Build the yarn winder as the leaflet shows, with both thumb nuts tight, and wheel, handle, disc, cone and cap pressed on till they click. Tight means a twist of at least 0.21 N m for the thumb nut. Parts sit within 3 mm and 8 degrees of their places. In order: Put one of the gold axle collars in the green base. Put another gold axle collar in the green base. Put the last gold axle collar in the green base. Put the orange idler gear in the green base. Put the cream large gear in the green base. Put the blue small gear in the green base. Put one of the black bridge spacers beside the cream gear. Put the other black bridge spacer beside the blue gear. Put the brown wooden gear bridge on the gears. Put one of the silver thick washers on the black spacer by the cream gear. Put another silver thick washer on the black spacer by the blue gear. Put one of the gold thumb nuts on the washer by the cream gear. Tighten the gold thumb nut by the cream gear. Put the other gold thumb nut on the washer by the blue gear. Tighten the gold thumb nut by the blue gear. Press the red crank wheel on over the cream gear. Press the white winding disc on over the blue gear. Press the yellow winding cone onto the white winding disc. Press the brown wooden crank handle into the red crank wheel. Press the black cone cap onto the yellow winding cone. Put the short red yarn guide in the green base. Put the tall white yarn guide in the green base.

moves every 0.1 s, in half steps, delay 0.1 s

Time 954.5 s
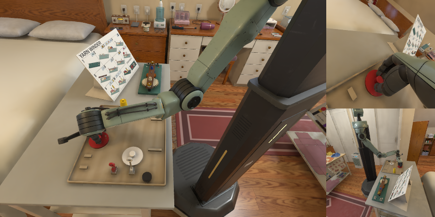C544 R437646353500600500461500592022t519536649i531576650m508578650r487548580e529590365

Rt500499500i500499500m500496500
Ri500500499m500496500
Rt500504499i500497499m499500500
Rt501514496i499493498m500497498r500500498
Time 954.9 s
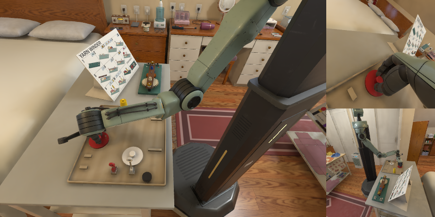C544 R437646353500600500461500592020t519535649i531574650m508573650r487548580e529590365

Rt502522494i498490498m500494497r500500496
Ri498490497m500493497
R500498500i498489497r500500496
R500492500t503519494m499492497r500500497
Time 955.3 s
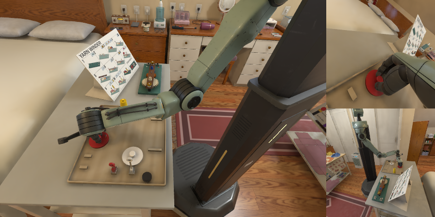C544 R437646353500600500461500592016t519539649i531573650m508574649r487548576e529590365

R500486500r500500497
R500478500t503520494i498488496r500501497
R500472500r500501497
R500470500t503521493m500491496r500501497
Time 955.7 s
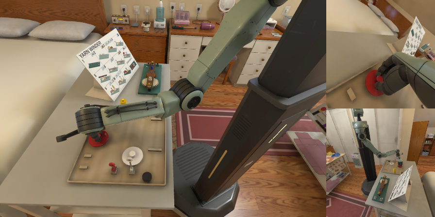C544 R437642353500600500461500592015t519539649i531573650m508573649r487549572e529590365

R500474500r500501497
R500484500t504523492i498487495
Rt504525491i497485494m499489495r500501498
Ri497485495r500502499
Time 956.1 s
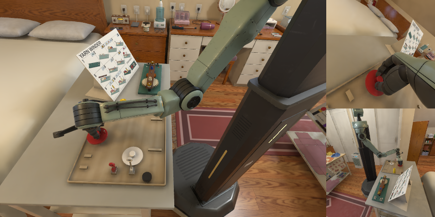C544 R437638353500600500461500592015t519539649i531573650m508573649r487550569e529590365

Ri497486495
R500496500m500490496
R503482505500498500500
R507466514500496500500
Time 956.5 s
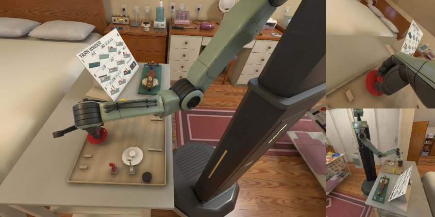C544 R437637353500600500461500592015t519539648i531573650m508573649r487552568e529590365

R516454531500490500500
R525450549500482500500
R533456566500476500500
R540460580500474500500
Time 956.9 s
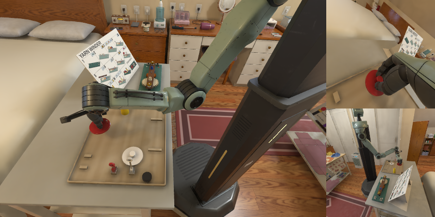C544 R441627361500600500452500587015t519539648i531573650m508573649r487552568e534593369

R544466588500470500500
R544472591500468500500
R547478594503468500500
R547480594503468500500
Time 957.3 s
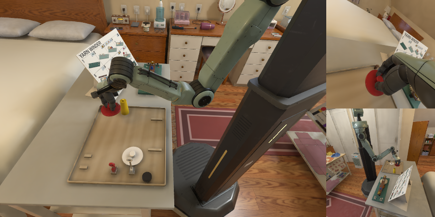C544 R450620381499600499432500574015t519539648i531573650m508573649r487552568e547601381

R546484595500466500500
R546488595500468500500
R545490589502470501500
R544492585502470501500
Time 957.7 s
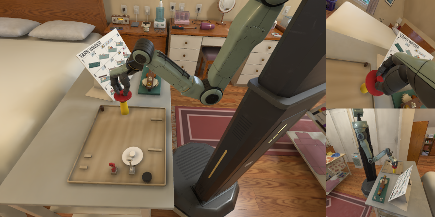C544 R461617402499600499416500554015t519539648i531573650m508573649r487552568e560605390

R541494583502472501500
R539496582503474500500
R540498580501474498500i498484495
R540502580501472498500
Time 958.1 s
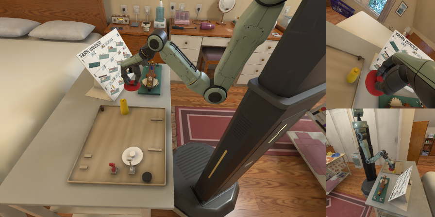C544 R470616420499600500406499534015t519539648i531573650m508573649r487552568e569606394

R539502582502472501500
R539504582500472500500
R541508583501472498500
R541512586501472498500
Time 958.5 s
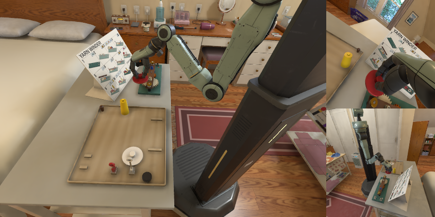C544 R479616439498600499401498513014t519539648i532573650m508573649r487552568e570606397

R544518588501470498500
R542524581501472498500
R535530568500478500500
R523534548500484500500
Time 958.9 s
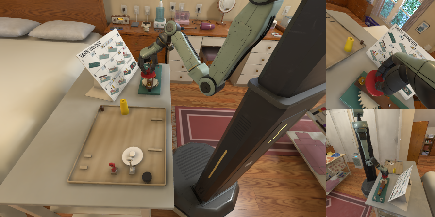C544 R488621457498600499400498491014t519539648i532572650m508573649r487552568e567605406

R511534525501492498500
R504524508
R502510501501500498500
hold
